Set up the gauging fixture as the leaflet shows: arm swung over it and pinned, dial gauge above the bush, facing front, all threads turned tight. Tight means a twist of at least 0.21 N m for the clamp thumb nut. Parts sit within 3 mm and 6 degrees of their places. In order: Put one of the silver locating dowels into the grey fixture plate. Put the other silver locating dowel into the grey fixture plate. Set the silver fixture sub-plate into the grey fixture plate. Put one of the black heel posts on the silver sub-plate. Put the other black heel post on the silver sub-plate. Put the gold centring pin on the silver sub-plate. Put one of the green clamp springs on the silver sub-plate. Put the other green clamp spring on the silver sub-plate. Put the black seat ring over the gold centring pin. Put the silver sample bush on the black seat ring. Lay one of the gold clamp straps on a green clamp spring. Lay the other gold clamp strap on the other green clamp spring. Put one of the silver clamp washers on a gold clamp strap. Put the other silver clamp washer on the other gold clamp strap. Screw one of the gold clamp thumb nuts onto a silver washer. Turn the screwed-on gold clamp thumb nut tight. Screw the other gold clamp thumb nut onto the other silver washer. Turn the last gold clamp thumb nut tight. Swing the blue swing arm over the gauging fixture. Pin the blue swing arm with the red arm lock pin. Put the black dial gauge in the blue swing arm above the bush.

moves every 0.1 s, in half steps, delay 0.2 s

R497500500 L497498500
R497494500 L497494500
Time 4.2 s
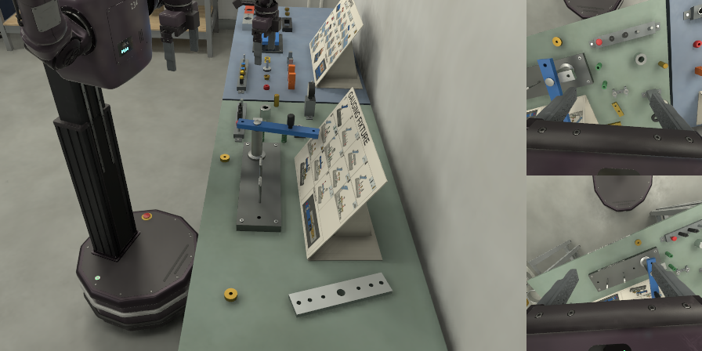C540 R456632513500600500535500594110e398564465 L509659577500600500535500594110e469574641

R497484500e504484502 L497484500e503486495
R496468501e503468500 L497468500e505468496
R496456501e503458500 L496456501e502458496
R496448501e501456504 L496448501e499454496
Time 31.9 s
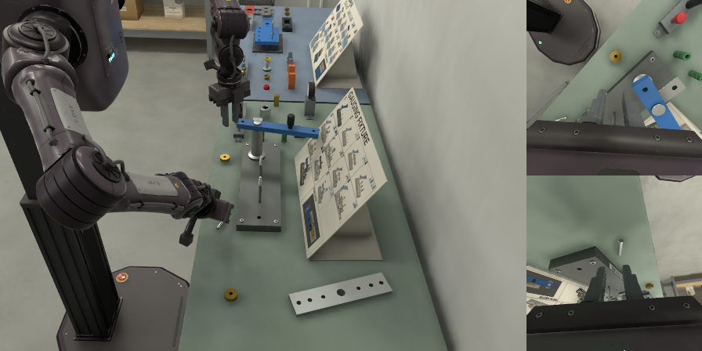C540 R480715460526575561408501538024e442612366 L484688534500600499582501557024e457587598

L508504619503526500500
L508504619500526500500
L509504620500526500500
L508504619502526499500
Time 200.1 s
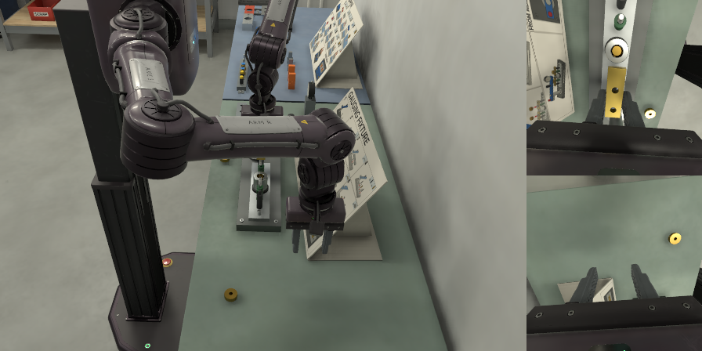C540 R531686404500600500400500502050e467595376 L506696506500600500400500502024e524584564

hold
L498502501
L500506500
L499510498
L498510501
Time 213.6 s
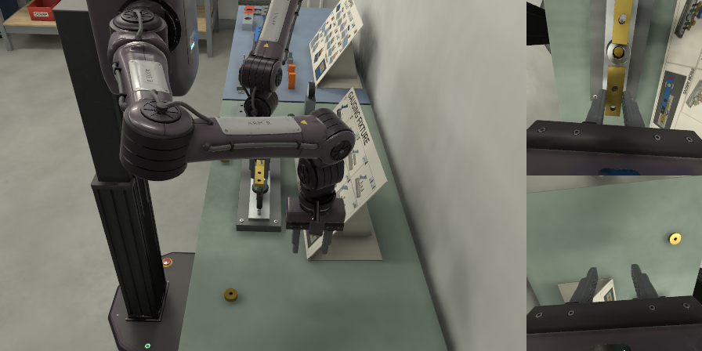C540 R531686404500600500400500502050e467595376 L505696477500600501600500497024e520589537

L498496501504500499500
hold
hold
hold
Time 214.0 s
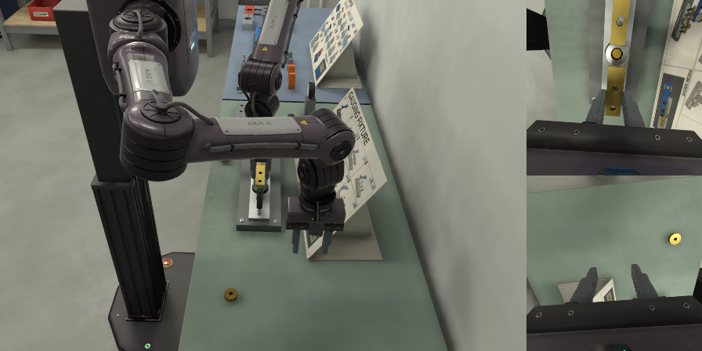C540 R531686404500600500400500503050e467595376 L506696476500600506600500497024e519589534

hold
L500500503
L503500503
hold
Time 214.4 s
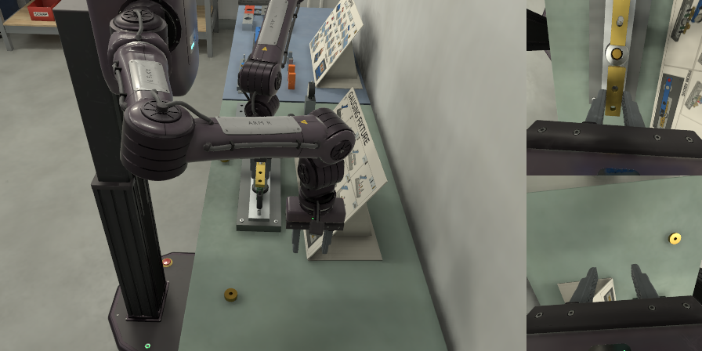C540 R531686404500600500400500502050e467595376 L506696476500600506600500497024e519589534

hold
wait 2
L495498504
L493500504
L494502502500498500500
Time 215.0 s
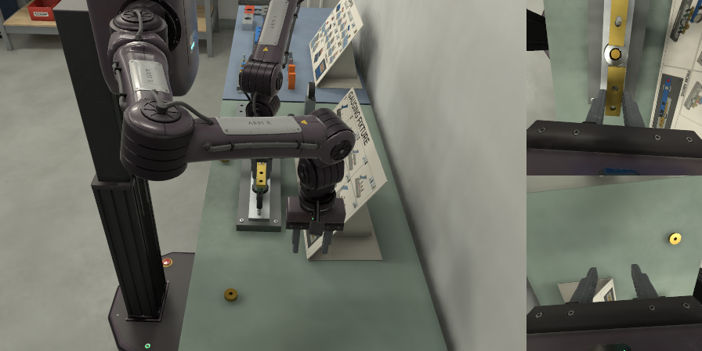C540 R531686404500600500400500502050e467595376 L506696477500600506600500497024e520589534

L497502503
L500504503
L497508503
L497510503
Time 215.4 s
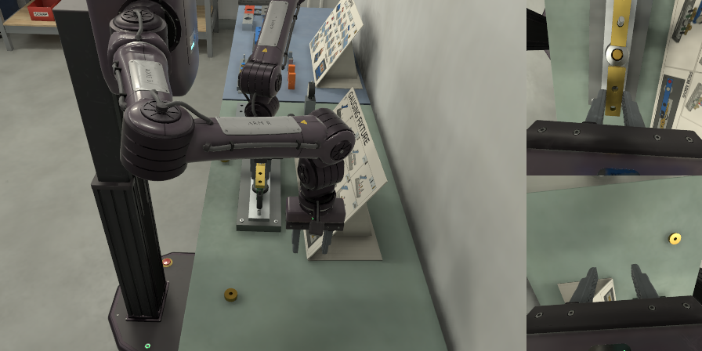C540 R531686404500600500400500502050e467595376 L506697477500600507600500498024e520589534

L498510501
L498508501
L497508503
L497508503
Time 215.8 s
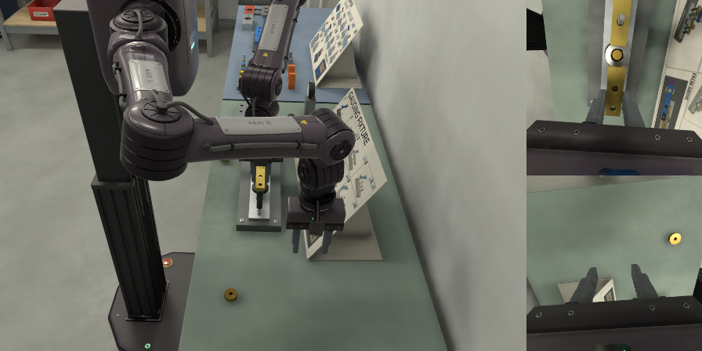C540 R531686404500600500400500502050e467595376 L506700477500600507600500498024e519591533

L497510503
L500510503e500518500
L500508503e501522504
L498508504
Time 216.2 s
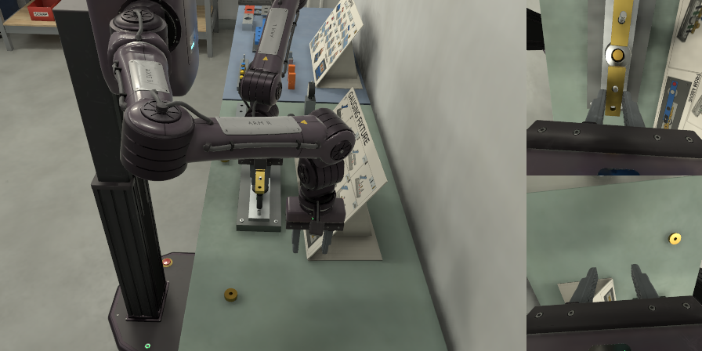C540 R531686404500600500400500502050e467595376 L506702477500600507600500498024e519594533

L497510503
L497508500
L498506501e501520507
L497504503
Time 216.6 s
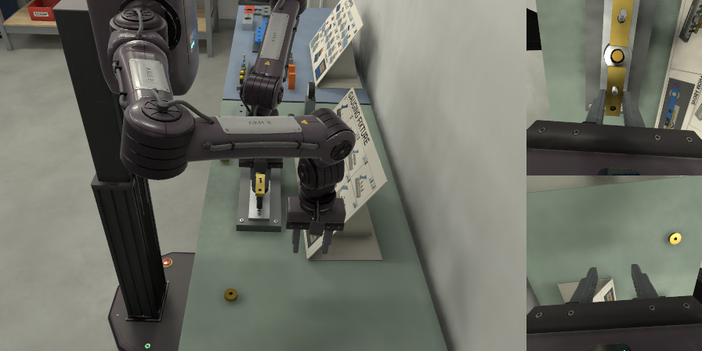C540 R531686404500600500400500502050e467595376 L506705477500600507600500498024e519596533

hold
hold
hold
L497500503500500500510
hold
